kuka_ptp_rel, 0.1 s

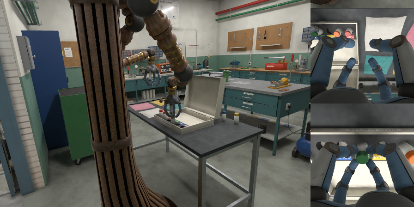R joints -36 42 -68 58 39 -80 25, 348 377 94, 0 0 -100, 43 90 0, 34, tips 0 -27 178, 26 0 179, 0 26 179, -26 0 179. L joints -40 -51 81 129 53 -107 -39, 231 624 328, 0 0 -100, -90 44 0, 56, tips 0 37 179, 38 0 179, 0 -38 179, -38 0 179. Torso joints 623. Base. Camera -19 -1036 590, 15 95 -26, 98 -17 -5

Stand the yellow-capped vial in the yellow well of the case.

R: GRIP(55.4)
L: GRIP(55.9)
